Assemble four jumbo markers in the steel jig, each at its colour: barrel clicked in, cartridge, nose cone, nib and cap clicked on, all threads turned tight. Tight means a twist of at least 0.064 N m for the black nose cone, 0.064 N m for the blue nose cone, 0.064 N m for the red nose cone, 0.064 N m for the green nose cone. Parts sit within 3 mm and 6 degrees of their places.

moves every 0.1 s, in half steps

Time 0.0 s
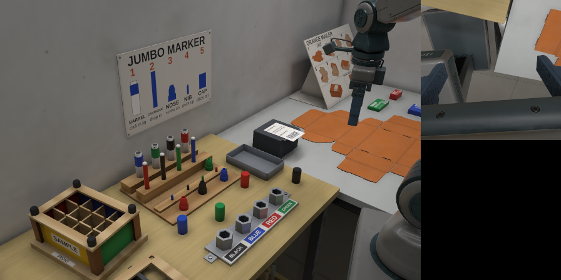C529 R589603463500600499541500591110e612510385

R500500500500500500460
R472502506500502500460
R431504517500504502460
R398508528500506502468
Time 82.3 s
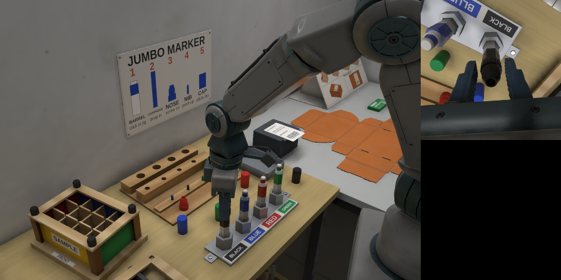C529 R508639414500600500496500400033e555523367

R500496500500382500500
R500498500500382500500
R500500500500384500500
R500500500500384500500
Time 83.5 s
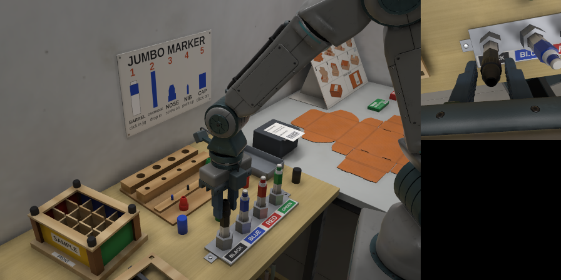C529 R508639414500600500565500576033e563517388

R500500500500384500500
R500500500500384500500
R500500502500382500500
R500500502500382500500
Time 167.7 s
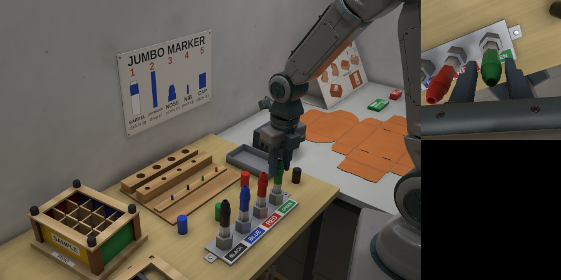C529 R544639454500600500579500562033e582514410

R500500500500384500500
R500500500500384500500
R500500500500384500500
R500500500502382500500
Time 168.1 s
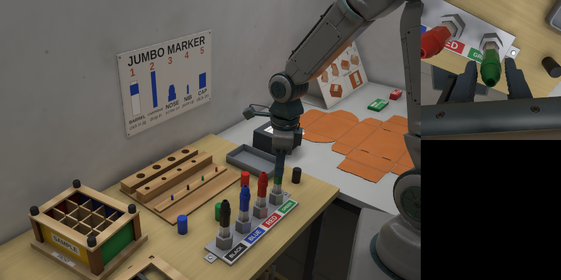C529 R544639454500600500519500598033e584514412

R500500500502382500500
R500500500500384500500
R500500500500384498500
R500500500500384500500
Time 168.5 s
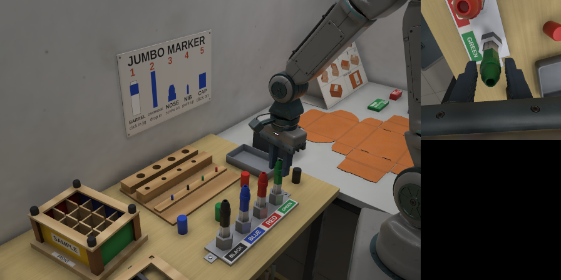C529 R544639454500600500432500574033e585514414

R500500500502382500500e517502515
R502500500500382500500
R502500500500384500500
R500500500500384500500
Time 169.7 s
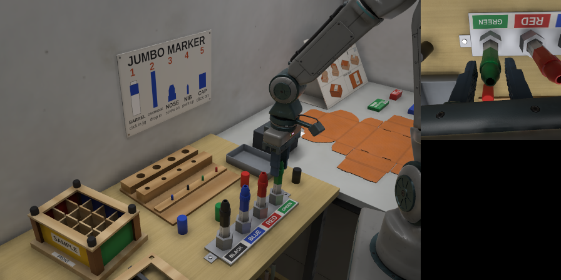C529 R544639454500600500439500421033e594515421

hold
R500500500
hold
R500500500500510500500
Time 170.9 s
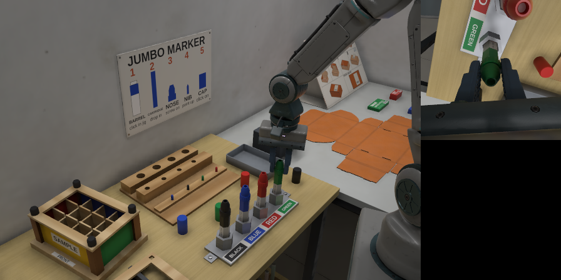C529 R544639454500600500404500528024e589515417

R500504500500612500500
R500504500500612500500
R500504500500614500500
R498504500500614502500
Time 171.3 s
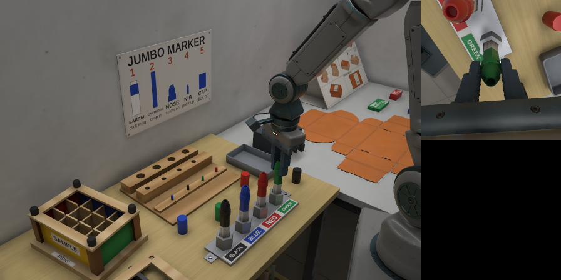C529 R544639454500600500462500592024e586514415

R498504500500614502500
R498504500500612500500
R498504500498612500500
R498504500498612502500
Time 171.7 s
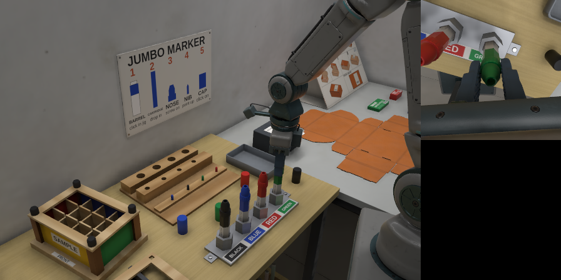C529 R544639454500600500539500592024e584514413

R500504500500614502500
R500504500500614500500
R500504500500614500500
R500504500498612500500
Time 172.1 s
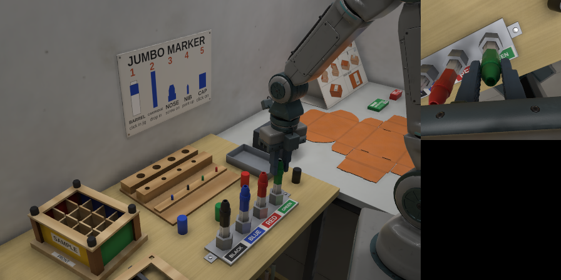C529 R544639454500600500589500546024e582514411

R500504500500612500500
R500504500500614500500
R500504500500614500500
R500504500498612502500
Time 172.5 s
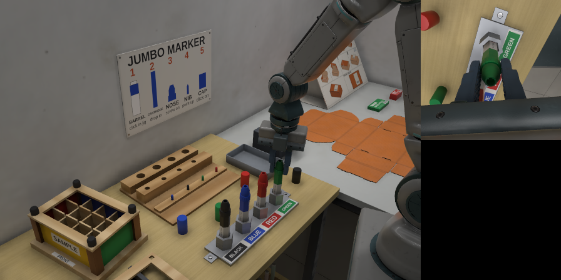C529 R544639454500600500591500459024e579514409

R500504500500612502500
R500504500500614500500
R500504500500614500500
R500504500500614500500
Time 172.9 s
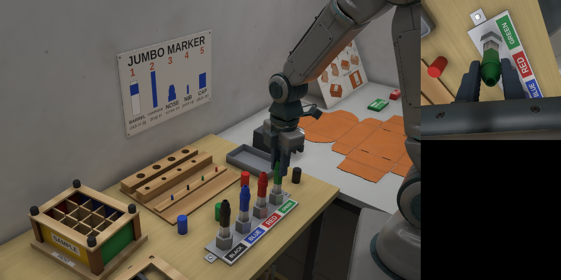C529 R544639454500600500535500406024e577514407

R500504500500612500500
R500504500500612500500e490502497
R500504500500614500500
R500504500500604502500
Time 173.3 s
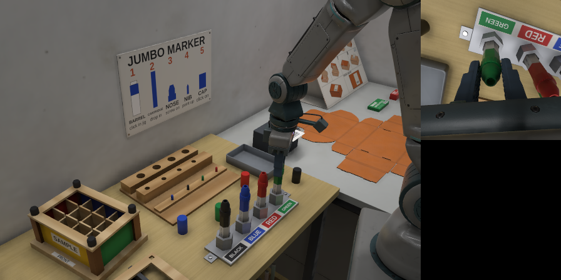C529 R544640454500600500458500409025e575514405

R500502500500566500500
R500502500500526500500
hold
hold
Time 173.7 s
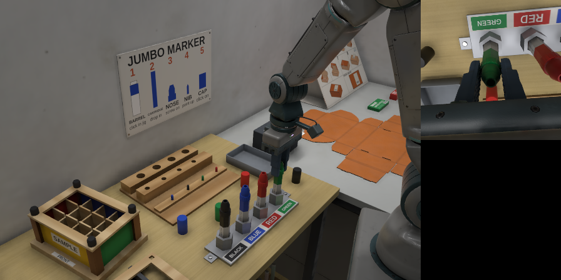C529 R544640454500600500434500425024e574515405

R500500500500500500516
hold
hold
hold
R500492500
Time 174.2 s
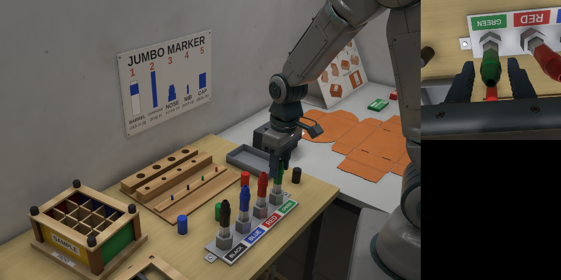C529 R544640454500600500434500425040e574515405

R500462500
R496432500500494500480
R484420503500470500500
R466432507500444500500
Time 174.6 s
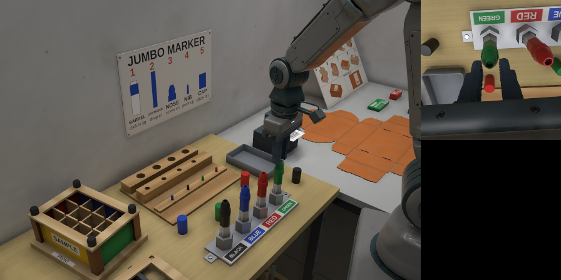C529 R544631454500600500436500423020e581512400

R443462511500418500500
R427492512500404500500
R417512513500396500500
R417520513500396500500
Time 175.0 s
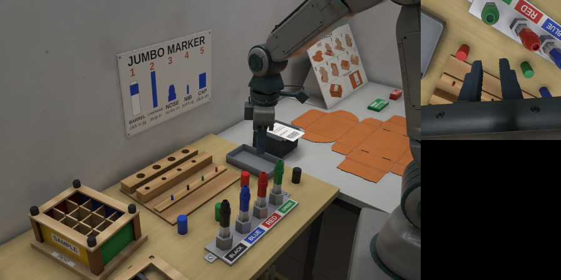C529 R529625457500600500499500400020e575514403

R419524512500396500500
R421530512500396500500
R421534514500396500500
R425536514500396502500
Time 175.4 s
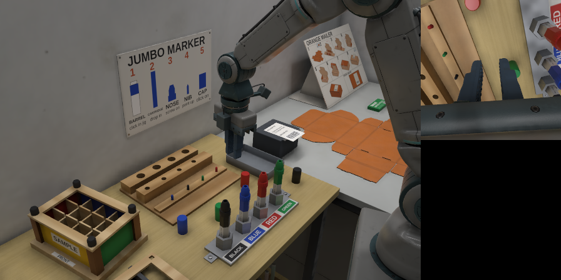C529 R513630459500600500566499425020e563520410

R425538512500396502500
R427540512500396502500
R429546512500396500500
R433550511500396500500e462548555
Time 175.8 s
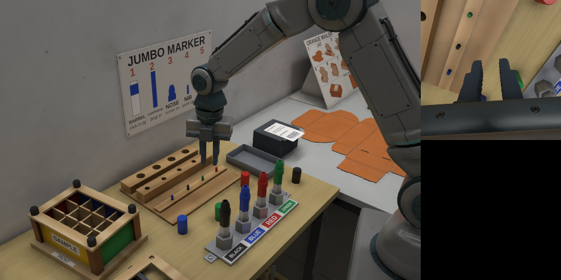C529 R498639462500600499599500489020e554528420

R437556511500396500500
R445560510500396502500
R458564507500402502500
R472558504500416502500
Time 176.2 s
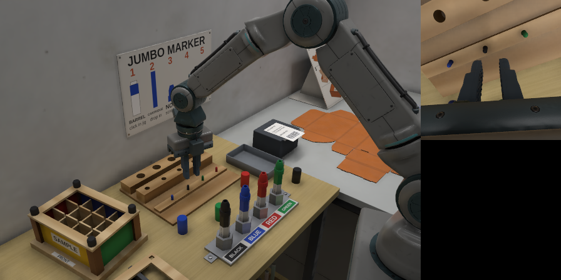C529 R487649464501600499586500551020e547539431

R486536501500450500500
R496514500
hold
R502500500500500502500
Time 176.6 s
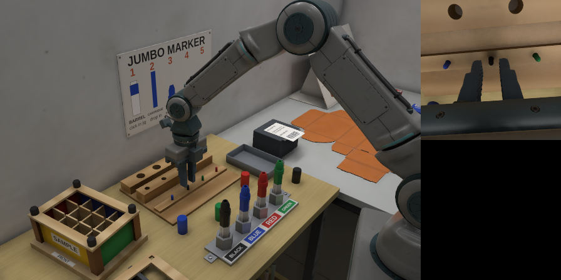C529 R485656464501600499567500575020e545542434

R500500500
R500498500500500500500
hold
R500500500
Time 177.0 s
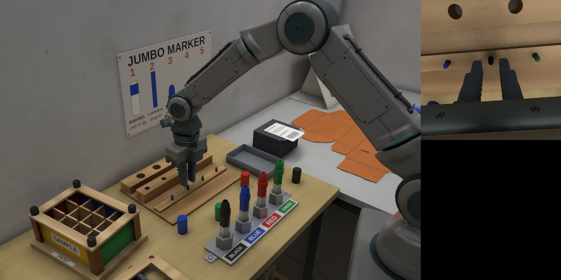C529 R485655464501600499566500575020e546542434

R500504500
R500518500
R500530500502500500500
R500526500
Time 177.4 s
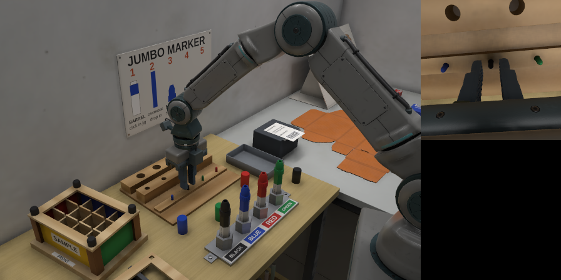C529 R485659464501600500566500575020e544544434

R500512500
R502504500
hold
R500500500
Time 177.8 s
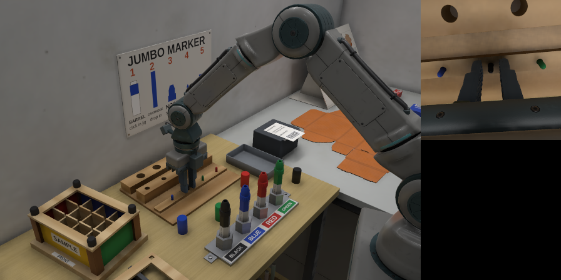C529 R485661464501600500566499575020e544544434

R500498500500500500480
hold
hold
hold
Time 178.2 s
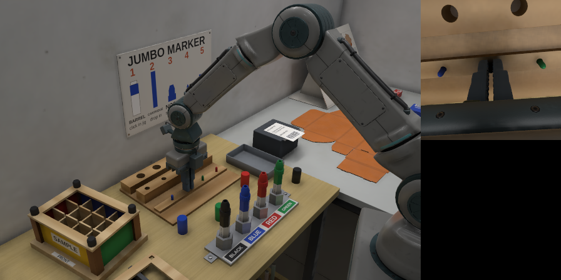C529 R485660464501600500566499575005e544544434

R500492500
R504462494
R507432483
R517416463
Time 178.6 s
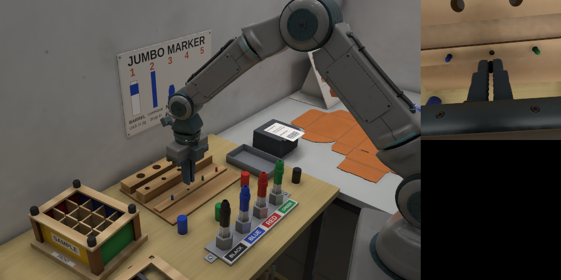C529 R486651462500600500566499575005e546540432

R526420444
R533428429
R536436421
R540444417
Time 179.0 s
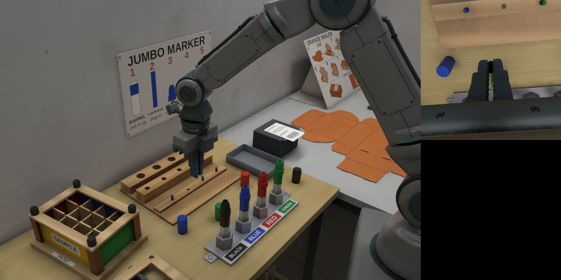C529 R492637448500600500566499575005e556527421

R541450414
R541456410
R543462410
R543466408
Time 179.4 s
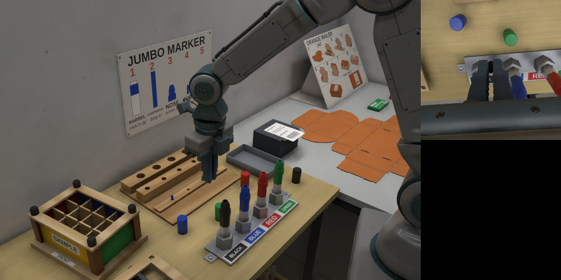C529 R501628429500600501566499575005e566518409

R543474410
R538490419
R531504435
R517508465
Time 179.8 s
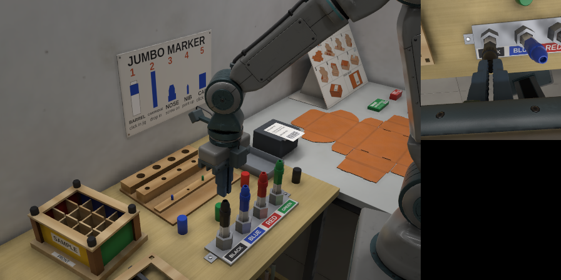C529 R508627414501600500566499575005e575513400

R505504488
hold
hold
hold
R500502502
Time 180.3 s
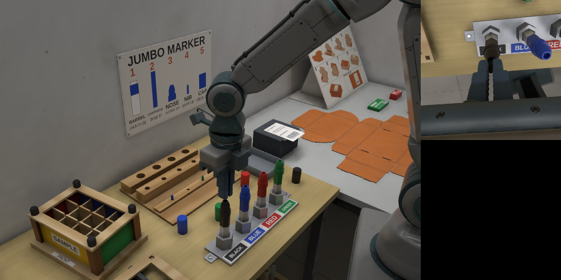C529 R508627414501600500567499575005e575513399

R500506502
R502510502
R502514500
R500510500
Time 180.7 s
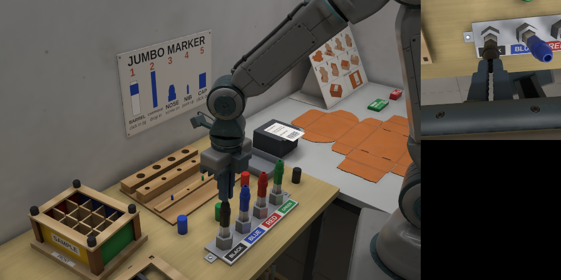C529 R509629414501600500567499575005e574514400

hold
hold
hold
R500502500
R500506500
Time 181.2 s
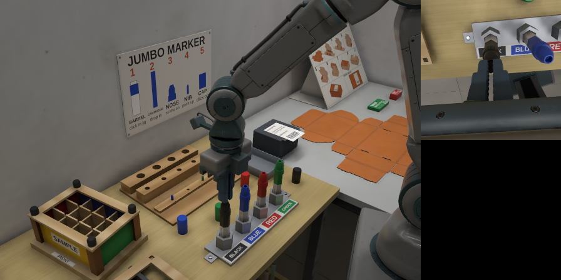C529 R508630414501600500567499575005e573514400

R500514500
R500520500
R502520500
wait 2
R500508500
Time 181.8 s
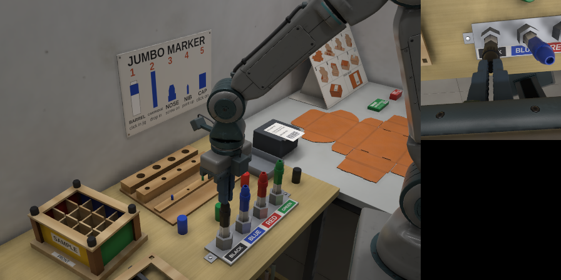C529 R508630414500600500566500575005e573514400

R500498500
R500496500
hold
hold
R500496500500500500517
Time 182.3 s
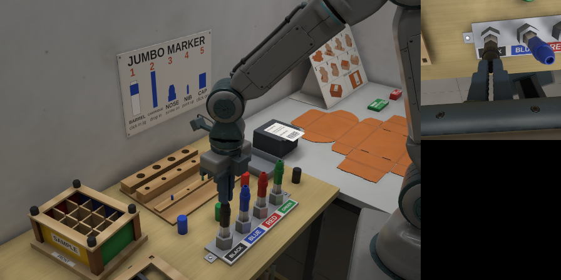C529 R508630414501600500566499575005e573514400

hold
hold
hold
R500486502
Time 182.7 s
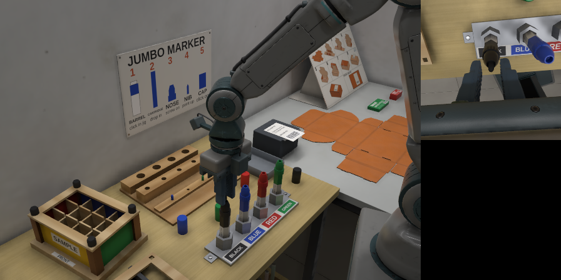C529 R508630414501600500566499575022e573514400

R498458504
R483458519
R461494545500500500497
R441532567e440530555
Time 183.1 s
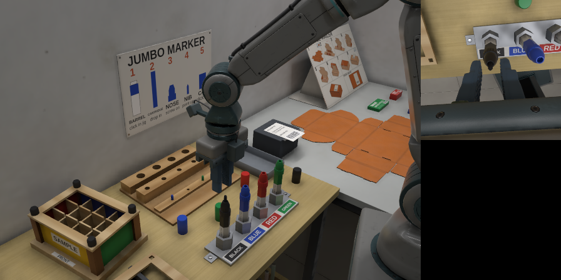C529 R505624418501600500566499575022e573514401

R436548575
R439550571
R441552569500500502500
R439556567
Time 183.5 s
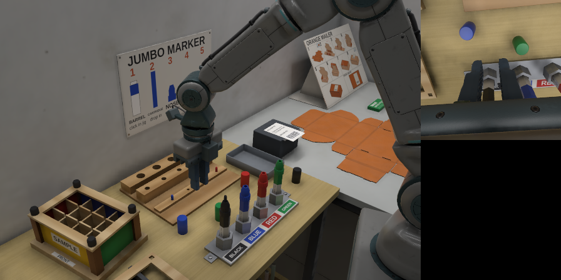C529 R494633431501600500566499575019e559523413

R441556569
R443558565
R445560565
R450562558
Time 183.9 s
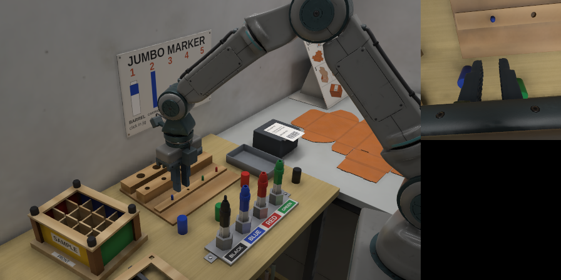C529 R481646446501600499566500575019e547535423

R460560547
R474546528
R489524513
hold
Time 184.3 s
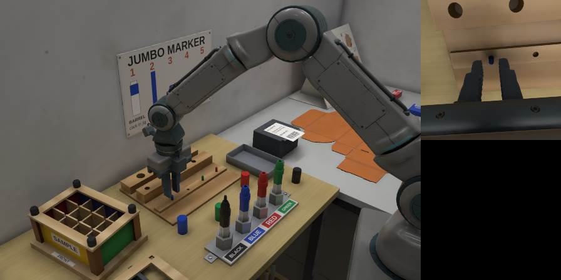C529 R475656453501600499566500575019e540544429

R500498500
hold
hold
R500514500
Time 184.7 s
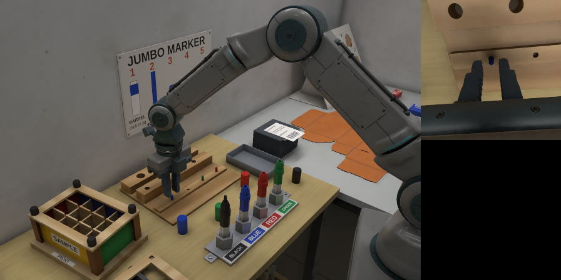C529 R475656453501600500566500575019e540544429

R500528500
R500528500
R500516500
hold
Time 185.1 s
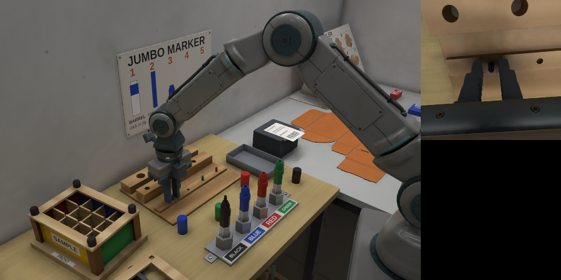C529 R475660453501600500566500575019e538546429

hold
R500500500500500500481
hold
hold
hold
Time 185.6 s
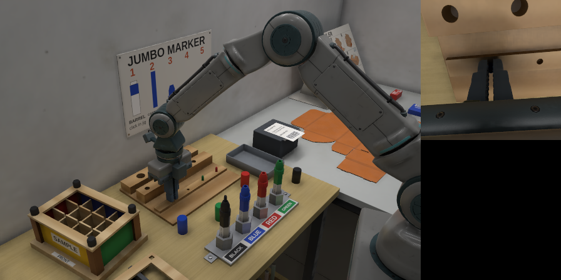C529 R475660453501600500566500575005e538546429

R500494500
R506470498
R513442493
R537428481
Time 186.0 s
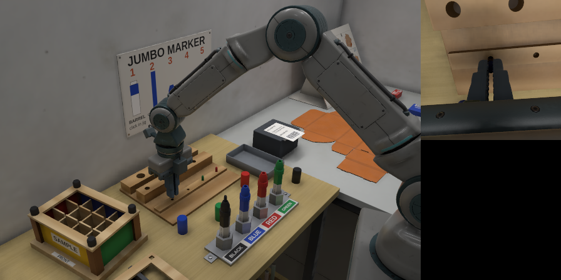C529 R475657453501600500566500575005e541543428

R558430469
R571436462
R573438458
R575440458
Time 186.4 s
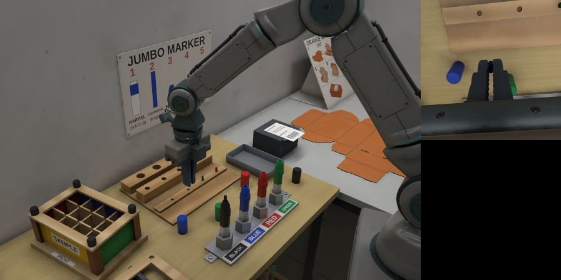C529 R487643447500600500567500575005e553529421

R577442458
R579446456
R579450456
R581454456
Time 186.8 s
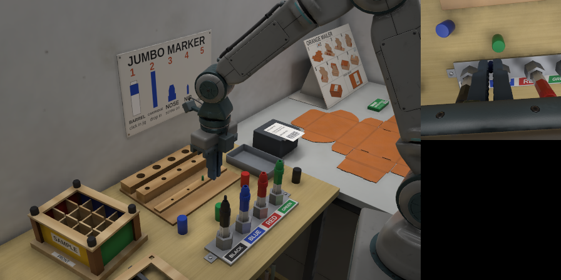C529 R504630436500600500566500575005e569518410

R583460455
R571484460
R556506470
R529512484
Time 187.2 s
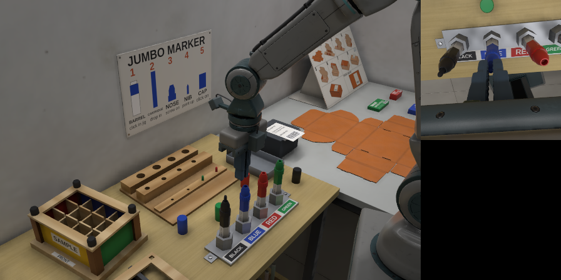C529 R518626429500600500567500575005e581512401

hold
R500500500
hold
R500500500
